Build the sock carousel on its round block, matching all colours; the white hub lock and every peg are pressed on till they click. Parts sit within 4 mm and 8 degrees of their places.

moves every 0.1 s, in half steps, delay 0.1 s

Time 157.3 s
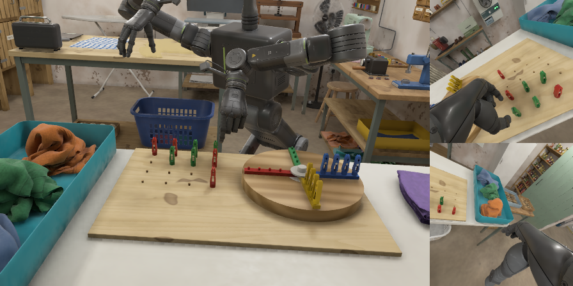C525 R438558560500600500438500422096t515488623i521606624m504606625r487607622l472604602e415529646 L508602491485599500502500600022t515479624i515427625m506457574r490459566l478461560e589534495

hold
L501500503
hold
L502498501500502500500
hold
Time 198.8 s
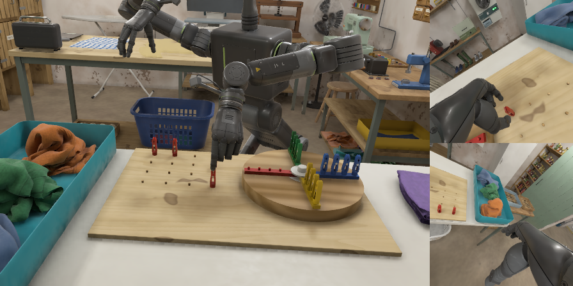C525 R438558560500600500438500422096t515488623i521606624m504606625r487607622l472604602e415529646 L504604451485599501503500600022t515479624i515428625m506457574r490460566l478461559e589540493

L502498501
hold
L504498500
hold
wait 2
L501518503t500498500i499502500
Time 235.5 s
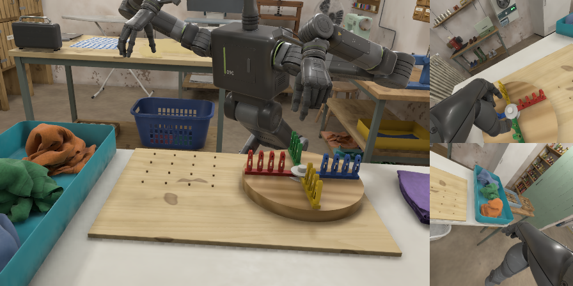C525 R439557560500600500438500422096t515488623i521606624m504606625r487607622l472604602e415528646 L558572468484599497494503600033t515487624i515420625m506457574r490459566l479461560e636554514

hold
hold
hold
hold
hold
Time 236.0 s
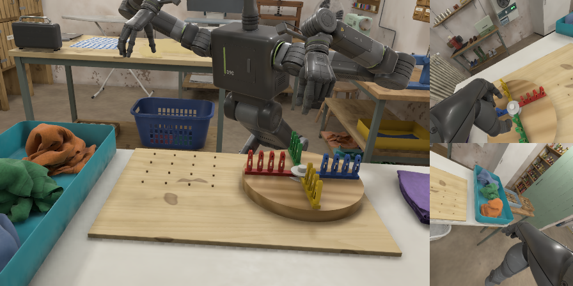C525 R438558560500600500438500422096t515488623i521606624m504606625r487607622l472604602e415528646 L560570470484599497494502600033t515487624i515420625m506457574r490459566l479461560e637554515

hold
hold
hold
hold
hold
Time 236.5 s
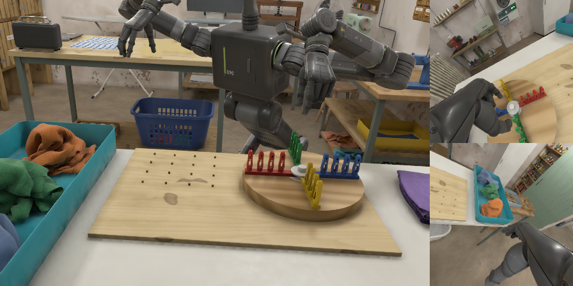C525 R438558560500600500438500422096t515488623i521606624m504606625r487607622l472604602e415528646 L560570470484599497494502600033t515487624i515420625m506457574r490459566l479461560e637554515

done
